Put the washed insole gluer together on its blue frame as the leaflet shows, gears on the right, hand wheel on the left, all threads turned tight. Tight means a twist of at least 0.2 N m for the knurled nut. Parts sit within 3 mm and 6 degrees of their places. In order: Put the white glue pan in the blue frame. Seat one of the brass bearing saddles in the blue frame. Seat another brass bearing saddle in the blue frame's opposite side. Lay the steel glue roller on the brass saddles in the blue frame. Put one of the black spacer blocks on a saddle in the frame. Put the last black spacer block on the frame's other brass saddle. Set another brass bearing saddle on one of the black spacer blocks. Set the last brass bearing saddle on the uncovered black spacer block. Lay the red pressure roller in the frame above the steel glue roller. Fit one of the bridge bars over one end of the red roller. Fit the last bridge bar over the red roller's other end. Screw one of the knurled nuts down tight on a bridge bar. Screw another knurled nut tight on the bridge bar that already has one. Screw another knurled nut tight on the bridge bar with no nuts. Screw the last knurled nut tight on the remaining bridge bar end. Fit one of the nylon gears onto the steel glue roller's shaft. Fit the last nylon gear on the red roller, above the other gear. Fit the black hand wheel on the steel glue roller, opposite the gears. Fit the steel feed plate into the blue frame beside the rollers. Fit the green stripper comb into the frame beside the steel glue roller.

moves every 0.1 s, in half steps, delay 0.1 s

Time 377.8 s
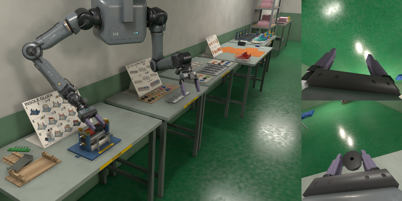C522 R435675581570552451439508421057e338581625 L566644643524594474587490548094e514624732

R474538438558512485500
R469546441565516486500
R467548455565518488500
R464548470566520492500
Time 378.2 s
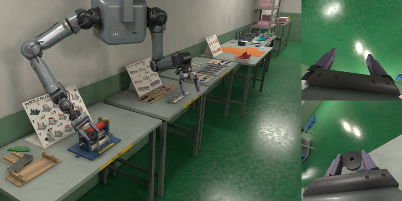C522 R428684569572562470434548442057e341581620 L566644642524594474587490548094e514624732

R460548481564520496500
R458548496563520498500
R457550508563522500500
R451550521564524504500
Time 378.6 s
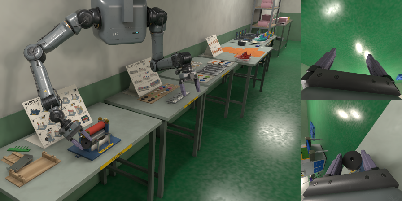C522 R420694567571569489430568478057e345584617 L566644642524594474587490548094e514624732

R447550534565526508500
R444552549563526513500
R444550559562524515500
R455536553547518514500
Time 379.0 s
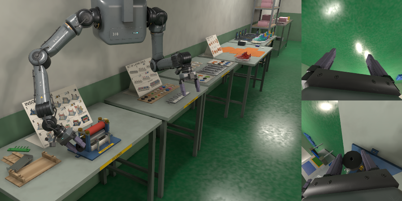C522 R407706578566574514426560531057e355591613 L566644643524594475587490548094e514624732

R471524538530512511500
R484514521516506507500
hold
R498500500
